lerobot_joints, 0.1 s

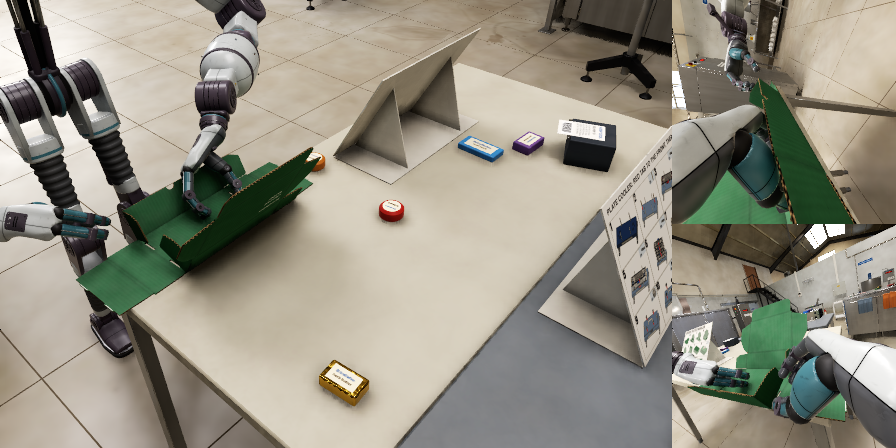R joints 0 47 -16 104 111 -29 -21, 529 -212 885, 7 81 -58, 95 12 29, 33, tips 21 31 153, 30 85 154, 5 85 154. L joints 29 42 -55 108 38 -30 -51, 592 56 824, 70 -4 -71, 2 100 -4, 81, tips 22 -7 153, 30 -109 155, 6 -109 155. Torso joints 570. Base. Camera 1503 -544 1618, -52 57 -63, 74 67 0
{"right_j1.pos": -0.1, "right_j2.pos": 47.2, "right_j3.pos": -16.0, "right_j4.pos": 104.5, "right_j5.pos": 110.9, "right_j6.pos": -28.5, "right_j7.pos": -21.5, "right_grip.pos": 28, "right_thumb_x.pos": 20.8, "right_thumb_y.pos": 31.2, "right_thumb_z.pos": 152.9, "right_index_x.pos": 30.0, "right_index_y.pos": 84.9, "right_index_z.pos": 154.1, "right_middle_x.pos": 5.4, "right_middle_y.pos": 84.6, "right_middle_z.pos": 153.9, "left_j1.pos": 28.8, "left_j2.pos": 42.2, "left_j3.pos": -54.5, "left_j4.pos": 108.3, "left_j5.pos": 37.9, "left_j6.pos": -30.2, "left_j7.pos": -51.3, "left_grip.pos": 68, "left_thumb_x.pos": 21.5, "left_thumb_y.pos": -7.2, "left_thumb_z.pos": 153.4, "left_index_x.pos": 29.6, "left_index_y.pos": -108.9, "left_index_z.pos": 154.8, "left_middle_x.pos": 5.8, "left_middle_y.pos": -109.3, "left_middle_z.pos": 154.6, "t1.pos": 569.9, "forward.pos": 0.0, "left.pos": 0.0, "turn_left.pos": 0.0}

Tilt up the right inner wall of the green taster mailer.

{"right_j1.pos": 0.6, "right_j2.pos": 41.4, "right_j3.pos": -7.2, "right_j4.pos": 98.7, "right_j5.pos": 118.2, "right_j6.pos": -42.4, "right_j7.pos": -42.7, "right_grip.pos": 28, "right_thumb_x.pos": 20.3, "right_thumb_y.pos": 31.0, "right_thumb_z.pos": 153.0, "right_index_x.pos": 30.0, "right_index_y.pos": 84.7, "right_index_z.pos": 154.8, "right_middle_x.pos": 5.4, "right_middle_y.pos": 85.4, "right_middle_z.pos": 154.7, "left_j1.pos": 29.2, "left_j2.pos": 41.4, "left_j3.pos": -54.9, "left_j4.pos": 107.6, "left_j5.pos": 36.8, "left_j6.pos": -32.4, "left_j7.pos": -51.3, "left_grip.pos": 69, "left_thumb_x.pos": 21.6, "left_thumb_y.pos": -7.2, "left_thumb_z.pos": 153.4, "left_index_x.pos": 35.8, "left_index_y.pos": -110.8, "left_index_z.pos": 154.6, "left_middle_x.pos": 5.8, "left_middle_y.pos": -109.2, "left_middle_z.pos": 154.8, "t1.pos": 568.9, "forward.pos": 0.0, "left.pos": 0.0, "turn_left.pos": 0.0}
